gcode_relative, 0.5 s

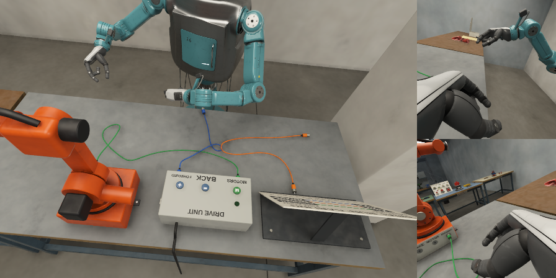R 554 -267 205, 44 68 -58, 84 -55 -1, 17, tips 15 25 124, 15 69 126, 7 43 74. L 423 11 142, -64 -49 -59, -60 80 0, 16, tips 15 -25 124, 15 -69 125, 7 -44 74. Base. Camera 1095 453 886, -55 -20 -81, -42 91 6

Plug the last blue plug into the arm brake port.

T2 G91 G1 X0.0 Y0.0 Z0.0 A0.0 B0.0 C0.0 S16.0
M100 (base) -48.5 128.9 -0.5
